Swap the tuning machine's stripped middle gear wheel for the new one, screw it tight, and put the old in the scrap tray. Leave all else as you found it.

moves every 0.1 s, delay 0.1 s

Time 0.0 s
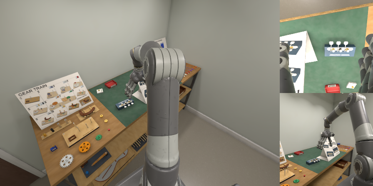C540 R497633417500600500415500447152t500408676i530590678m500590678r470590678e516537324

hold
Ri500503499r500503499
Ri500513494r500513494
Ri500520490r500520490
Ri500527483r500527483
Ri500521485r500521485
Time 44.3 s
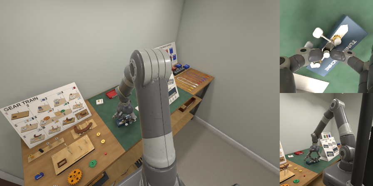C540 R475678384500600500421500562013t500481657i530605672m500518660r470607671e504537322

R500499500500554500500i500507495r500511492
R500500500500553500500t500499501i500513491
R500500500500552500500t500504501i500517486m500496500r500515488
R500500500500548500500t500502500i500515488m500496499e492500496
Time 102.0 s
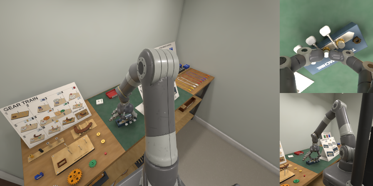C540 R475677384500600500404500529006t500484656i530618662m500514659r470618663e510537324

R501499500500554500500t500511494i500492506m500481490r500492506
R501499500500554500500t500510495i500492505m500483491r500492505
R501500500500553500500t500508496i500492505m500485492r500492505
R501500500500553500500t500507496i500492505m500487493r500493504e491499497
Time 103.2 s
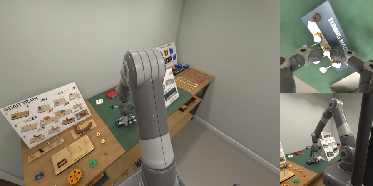C540 R475677384500600500481500598013t500481657i530608670m500518659r470607670e504537322

R500500500500447500500t500498501i500508494r500509494
R500500500500447500500i500512491r500513491
R500500500500448500500t500504501i500515488m500497501r500515488
R500500500500452500500m500496501
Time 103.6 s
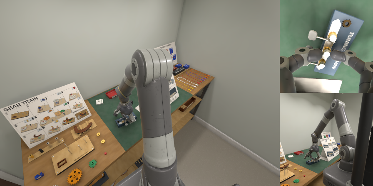C540 R475677384500600500415500552015t500480657i530616663m500518659r470617663e509537324

R500500500500460500500m500496500
R500500500500476500500t500503498i500500501m500494497r500499500
R500500500499495500500t500507495i500496504m500487492r500493506
R500500501499521500500t500511493i500493506m500482488r500492506
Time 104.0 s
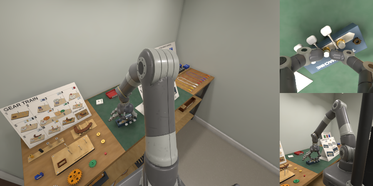C540 R475677384500600500400500505008t500483658i530624658m500515660r470622659e512538326

R500500501500544500500t500509494i500492506m500484490r500492506
R500499500501553500500t500510495i500492506m500483491r500492506
R501499500500554500500t500509496i500492506m500484492r500492505e491498495
R501499500500553500500i500492505m500485492r500492505
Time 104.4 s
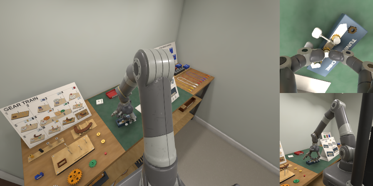C540 R475677384500600500424500565006t500485657i530614665m500514659r470613666e507537324

R501499500500553500500t500507496i500492505m500486492r500492505
R501500500500554500500t500506497i500492505m500488494r500492505
R501500500500552500500t500504498i500495503m500492496r500495503
R501500500500547500500t500501499i500501499m500497499r500501499
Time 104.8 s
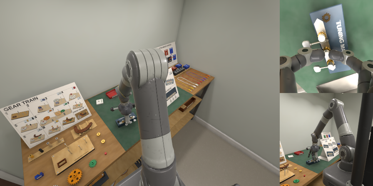C540 R475677384500600500497500600006t500485657i530605672m500514660r470603672e502537321

R501500500500536500500t500499500i500505497m500501500r500505497
R501500499500502500500t500498500m500502500r500505497
R501500499500466500500t500497500m500503500
R501500500500450500500
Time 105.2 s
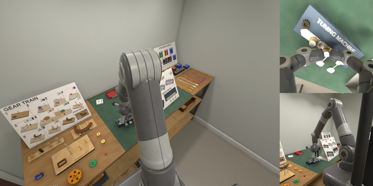C540 R475677384500600500522500598010t500483657i530608669m500517660r470606670e501537321

R500500500500446500500
R500500500500446500500t500498500i500505496r500506496
R500500500500447500500i500510493m500501500r500511492
R500500500500447500500i500512491r500512492
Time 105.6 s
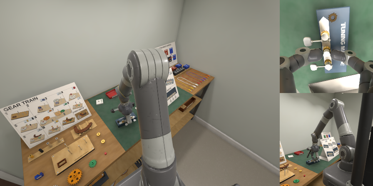C540 R475677384500600500443500582014t500480657i530611667m500518660r470610668e506537323

R500500500500448500500t500504501i500512491m500496500r500513491
R500500500500453500500t500502499i500506495m500496498r500507495e515502506
R500500500500460500500t500508497i500498502m500487494r500498501
R500500500500476500500t500501500i500501499m500497499r500501499
